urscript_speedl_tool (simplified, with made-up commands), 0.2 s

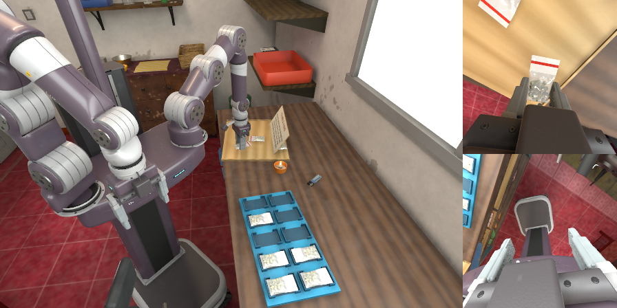R -224 461 395, 0 100 0, -69 0 -72, 94. L 15 723 1010, -1 100 1, 37 1 -93, 38. Base. Camera 785, -3 61 79, 100 4 0

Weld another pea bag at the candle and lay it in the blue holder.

right: speedl(in_tool([0.000, 0.000, 0.000, 0.00, 0.00, 0.00]), a=5)
right: rq_move(0)
left: speedl(in_tool([0.101, 0.168, -0.019, -0.01, -0.01, 0.13]), a=5)
left: rq_move(166)
set_base([0.000, 0.000, 0.00])
